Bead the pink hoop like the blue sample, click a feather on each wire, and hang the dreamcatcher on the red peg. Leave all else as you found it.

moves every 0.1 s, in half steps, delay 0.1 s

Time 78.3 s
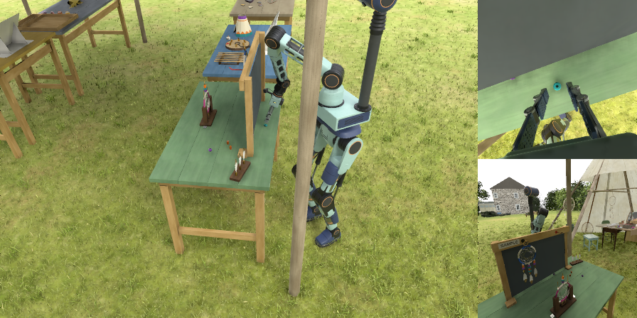C538 R532821769467594508523500597046e540675730

R500500500
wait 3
R492518499500500500493
R486536501
R486542501
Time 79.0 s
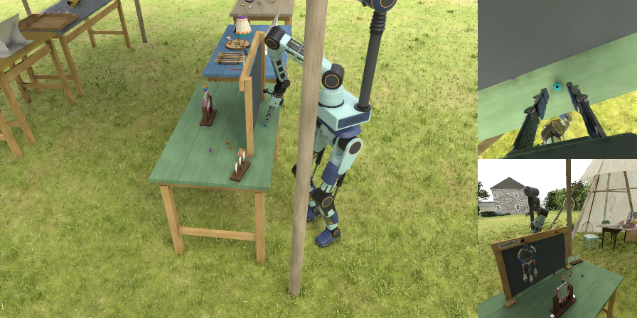C538 R531823769467594508522500597046e538679730

R490536501
R494528501
R498518500
R500508500
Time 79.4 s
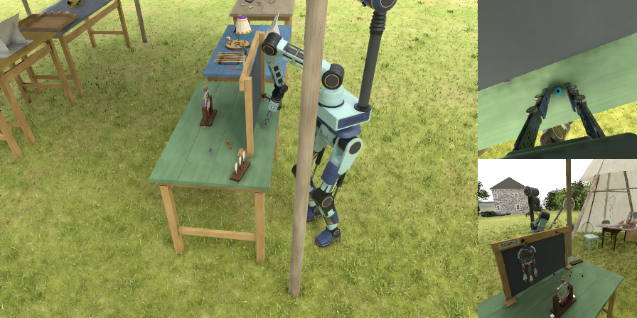C538 R529831770467594508522500597039e535685731

hold
hold
R500500500500500500478
hold
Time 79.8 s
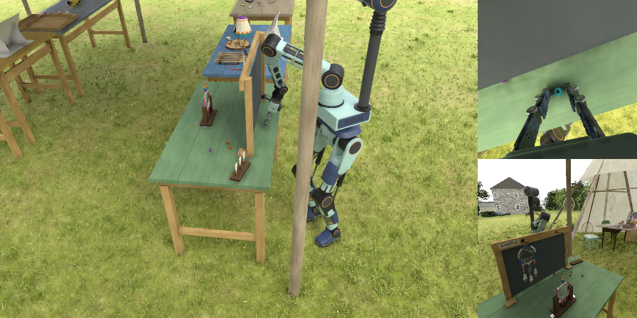C538 R529831770467594508522500597039e535686731

hold
hold
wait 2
R500500500500500500494
hold
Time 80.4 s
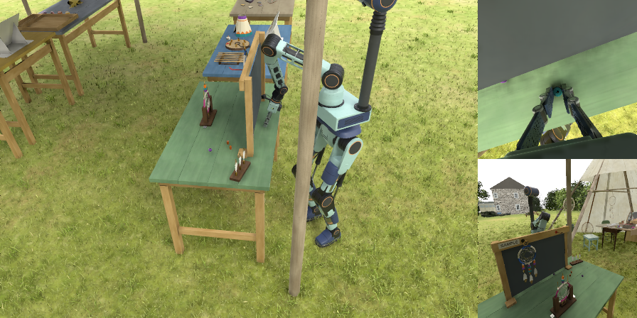C538 R529831770467594508522500597021e535686731

hold
hold
hold
R502464500
R506426499
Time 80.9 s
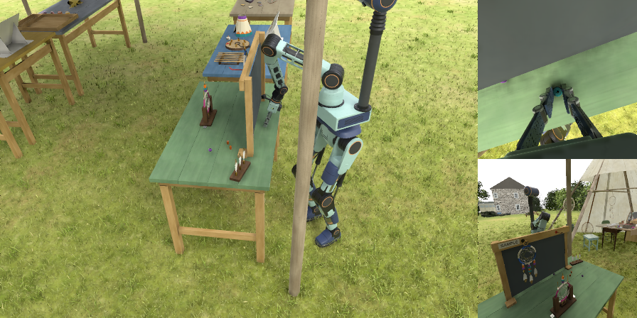C538 R529829770467594508522500597021e536683730

R512400497
R514396499
R516394500
R516400500500500500500
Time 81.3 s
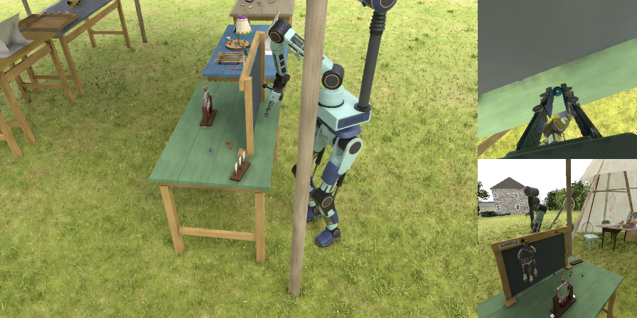C538 R532806769467594508523500597021e550661727

R512420499
R508448501
R504474500
R500492500
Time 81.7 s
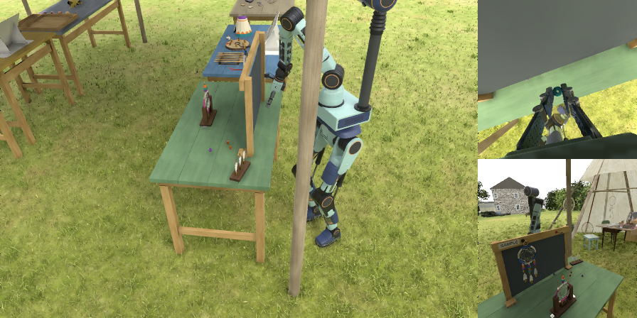C538 R534794769467594508523500597021e561650724

hold
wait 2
B500500499
B499501498
B498503496
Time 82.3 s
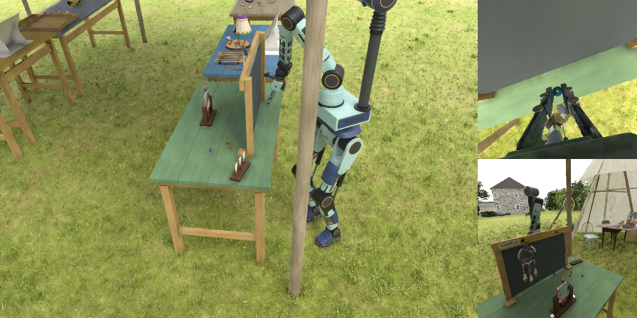C538 R534794769467594508523500597021e561650724

B497505494
B496506492
B496506491
B495507490
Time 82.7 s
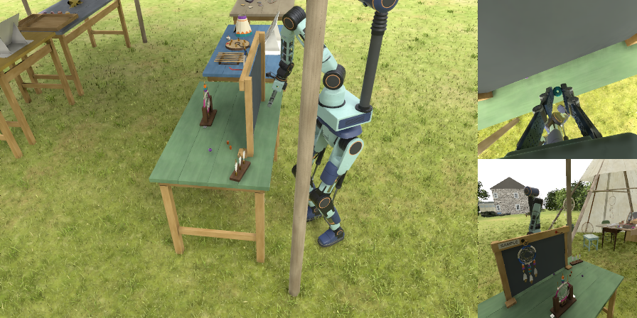C538 R537794769467594509525500597021e564650723

B494509488
B493511486
B493512484
B492513482
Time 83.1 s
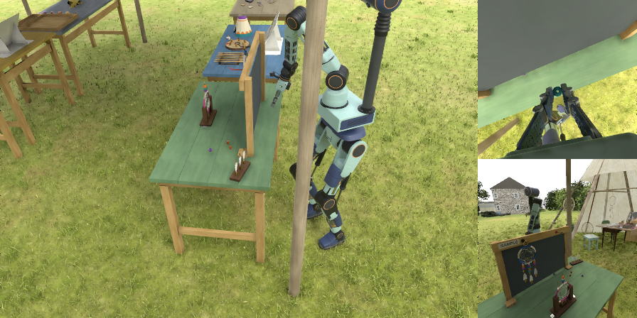C538 R544794770467594510528500596021e569650723

B492514481
B491515480
B490516478
B489517477
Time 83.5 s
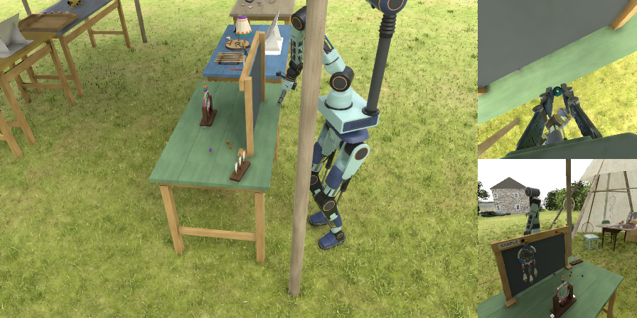C538 R554794770468594512534500594021e576650721

B488519475
B488520473
B488521472
B487522470
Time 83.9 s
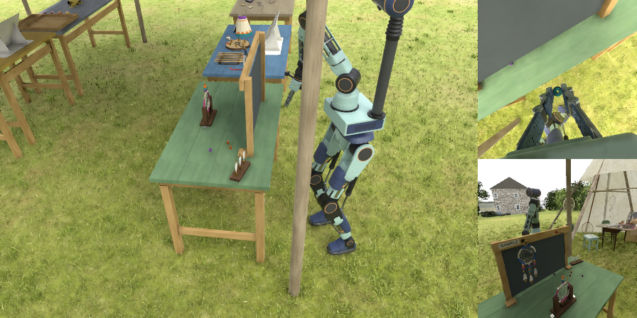C538 R567794769469594514541500591021e586650719

B486523469
B485524468
B485525467
B484527464
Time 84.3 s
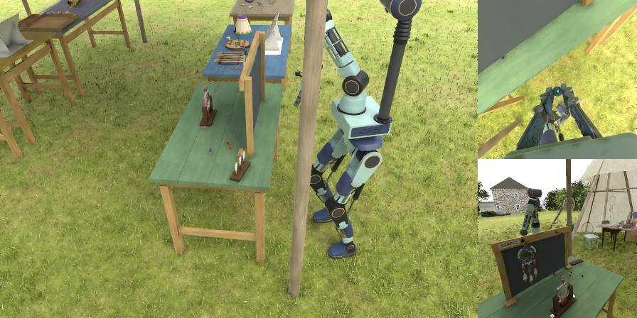C538 R583794767470594517550500587021e597650715

B484527464
B483528463
B483529461
B482530459
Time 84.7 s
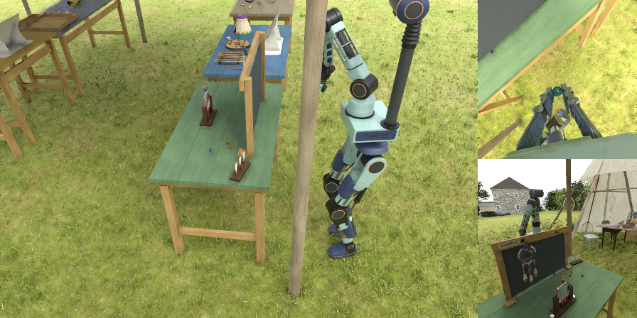C538 R601794762473594520559500581021e610650709

B482531459
B481532458
B481532457
B480533455
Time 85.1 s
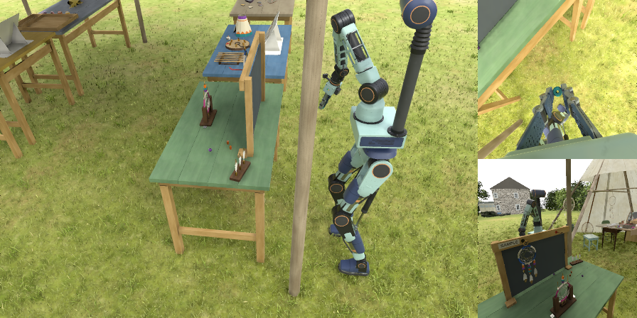C538 R621794754475594523569500573021e623650701

B480534455
B480535454
B479536452
B478537451
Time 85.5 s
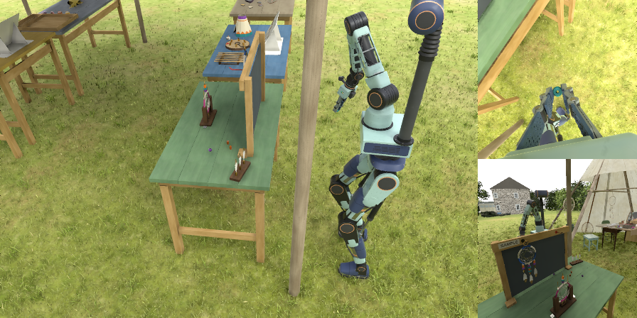C538 R642794743479594527578500562021e637650690

B478538450
B478538450
R500500500 B478539448
B478539448
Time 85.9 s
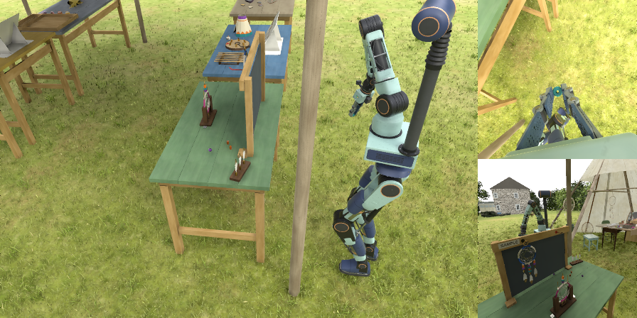C538 R662794728483594530587500550021e649650676

B477539447
B477539448
B477540447
B476542446
